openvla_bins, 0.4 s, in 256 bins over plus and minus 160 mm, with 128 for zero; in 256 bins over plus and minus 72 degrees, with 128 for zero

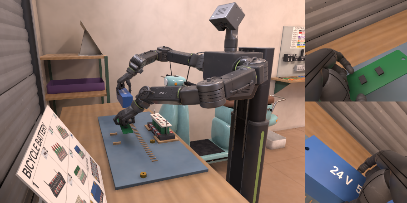R -167 -50 1291, 1 97 26, -95 9 -29, 35, tips 13 6 105, 13 70 105, 5 38 53, -9 36 47, -18 35 42. L -135 111 1068, -12 79 60, 95 -8 30, 25, tips 13 -14 90, 13 -66 92, 5 -37 55, -8 -34 50, -18 -33 45. Base. Camera 461, -1 -97 -26

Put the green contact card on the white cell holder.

128 128 128 128 128 128 63 128 128 128 128 128 128 128 128 128 128 128 128 128 128 128 205 91 145 128 128 128 32 128 128 128 128 128 128 128 127 127 128 128 128 128 128 128 128 128 128
